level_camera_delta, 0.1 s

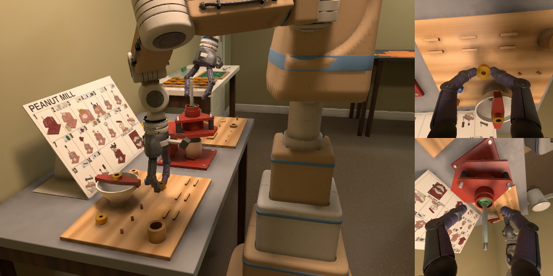R -44 247 1016, -29 91 -31, 71 -2 -71, 65, tips 0 -41 146, 0 40 146. L -130 412 720, 0 100 0, -29 0 -96, 20, tips 0 18 145, 0 -19 146. Base. Camera 478, -1 37 93, 100 2 0

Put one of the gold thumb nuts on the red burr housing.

R501488504501497500482t500512500i500488500 L503487506500496500485t500488496i500519492 B500500500
